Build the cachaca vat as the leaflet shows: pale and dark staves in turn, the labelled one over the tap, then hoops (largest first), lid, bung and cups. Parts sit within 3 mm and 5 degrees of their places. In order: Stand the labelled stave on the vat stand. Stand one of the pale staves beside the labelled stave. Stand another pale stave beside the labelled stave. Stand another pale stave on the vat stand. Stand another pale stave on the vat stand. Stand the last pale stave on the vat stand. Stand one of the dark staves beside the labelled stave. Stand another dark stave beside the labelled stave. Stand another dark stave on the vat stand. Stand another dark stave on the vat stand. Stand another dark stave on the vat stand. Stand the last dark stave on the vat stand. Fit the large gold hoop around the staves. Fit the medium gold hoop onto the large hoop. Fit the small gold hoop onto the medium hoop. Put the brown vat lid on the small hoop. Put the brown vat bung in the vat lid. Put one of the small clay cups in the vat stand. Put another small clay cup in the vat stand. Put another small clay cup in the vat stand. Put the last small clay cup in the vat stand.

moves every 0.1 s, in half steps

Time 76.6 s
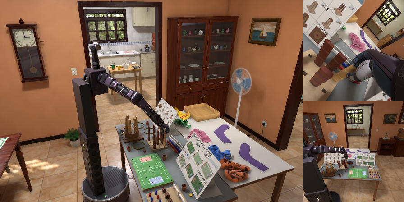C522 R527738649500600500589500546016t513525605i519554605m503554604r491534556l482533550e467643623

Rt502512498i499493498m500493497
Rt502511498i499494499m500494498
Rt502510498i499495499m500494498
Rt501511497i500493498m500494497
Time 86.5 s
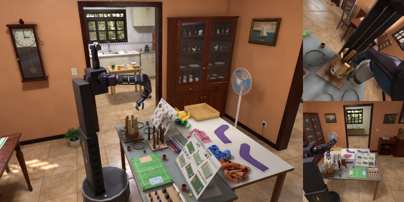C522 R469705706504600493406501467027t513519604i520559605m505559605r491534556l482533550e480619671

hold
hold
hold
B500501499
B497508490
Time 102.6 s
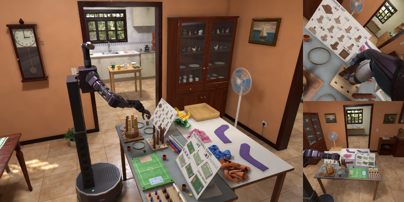C522 R488717679498600504592500540028t513519605i520559605m505559605r491534556l482533550e425647620

R603516493493488496500e550498561
R578528500494492497500
R544546500497494497500
R518560501
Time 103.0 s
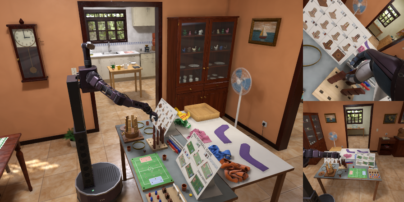C522 R503724678500600501589500545028t513519605i520559605m505559605r491534556l482533550e433648632

R500560500499498499500
R496550502
R494530503
hold
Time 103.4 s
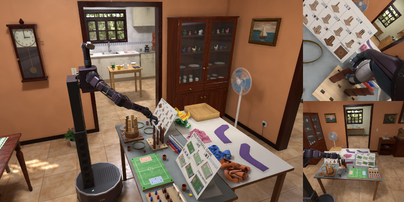C522 R503733678500600501589500546028t513519605i520559605m505559605r491534556l482533550e433653638

hold
hold
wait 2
R496498502
hold
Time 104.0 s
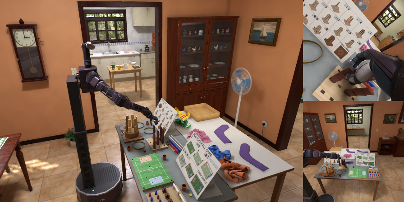C522 R502733678500600501589500546028t513519605i520559605m505559605r491534556l482533550e433653638

hold
hold
R497510500
R497522500
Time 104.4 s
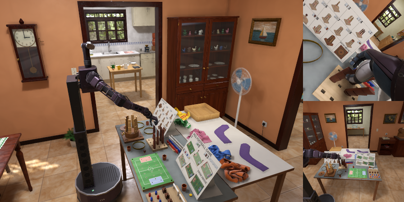C522 R502734678500600501589500546028t513519605i520559605m505559605r491534556l482533550e433653638

R497526500
R496522502497500500500
R496512502
R497504503
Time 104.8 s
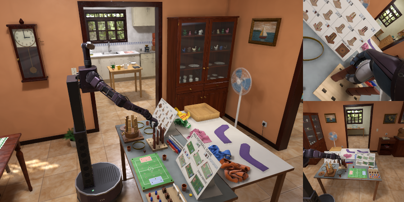C522 R502738678500600500589500546028t513519605i520559605m505559605r491534556l482533550e433656642

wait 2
R497498500
Rt500507501i499497501m498496501
Rt500510499i499493498m498493497
Rt501512498i499492498m498493497
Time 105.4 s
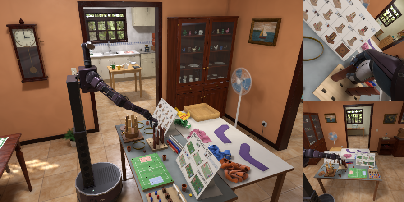C522 R502738678500600500589500546019t513524605i519556605m504556605r491534556l482533550e433656642

Rt502513497i499493498m500493497
Rt502511498i499494499m500494498
Rt501509498i499494499m500494498
Rt501510498i500494498m500494497
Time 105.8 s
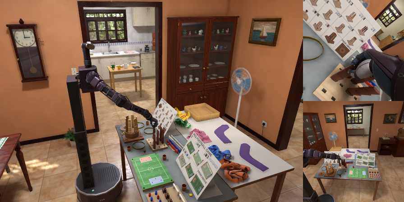C522 R502738678500600500589500546005t514533604i518551604m503550602r491534556l482533550e433656642

Rt500512497m501493497
Rt500514495
hold
Ri499494498
Rm500493496
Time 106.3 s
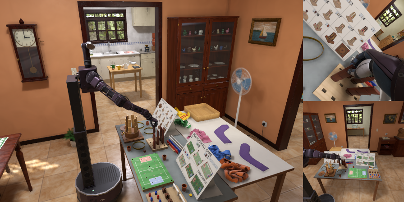C522 R502738678500600500589500546004t514534604i519551604m504549603r491534556l482533550e433656642

hold
R497498503
R497490503
R499480501
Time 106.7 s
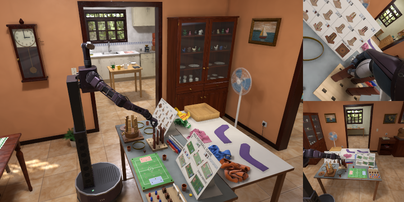C522 R502738678500600500589500546004t514534604i518551604m504549602r491534556l482533550e433656641

R499468501
R497464500
R497472500
hold
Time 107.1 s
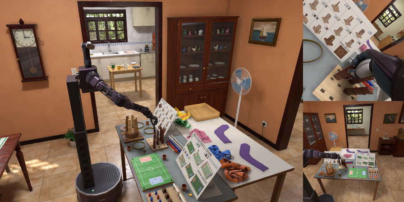C522 R502732677500600499589500546004t514534604i518551604m504549602r491534556l482533550e433653637

R497496503
hold
hold
R477494495501496501500
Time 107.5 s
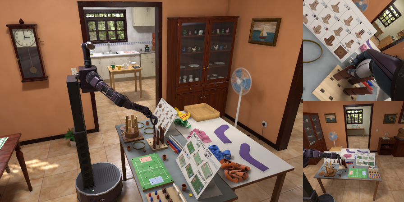C522 R502732678500600500589500546004t514534604i518551604m504549602r491534556l482533550e433653637

R453490488501492501500
R424484478501486501500
R403480471500480503500e460466417
R385476470499474504500e457456415
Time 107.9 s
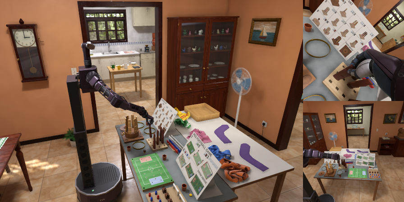C522 R489729674499600500584501554004t514534604i518551604m504549602r491534556l482533550e427649624

R375476475500470506500
R370476486502466507500
R368476496500466506500
R369476513499466507500
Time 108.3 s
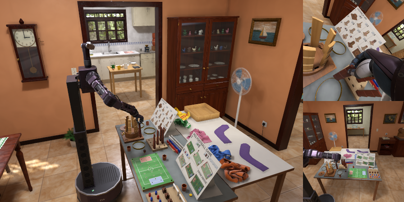C522 R464724670496600499571503571004t514534604i518551604m504549602r491534556l482533550e418640610

R372476530499468507500
R381478544499472507500
R395480552499476504500
R419488553499484504500
